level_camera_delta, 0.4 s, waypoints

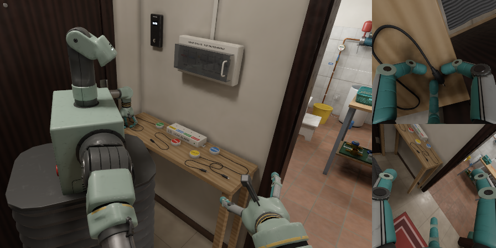R 208 434 450, 15 46 87, 99 -8 -13, 142, tips 0 -82 147, 71 41 147, -71 41 147. L -334 769 1430, 0 100 0, -57 0 -82, 30, tips 0 23 133, 20 -12 133, -20 -12 133. Base. Camera 1569, 3 45 89, 100 -7 0

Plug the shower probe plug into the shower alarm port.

R500500500500500500500 L500499500500500501486t500493500i493505500m507504500 B500500500
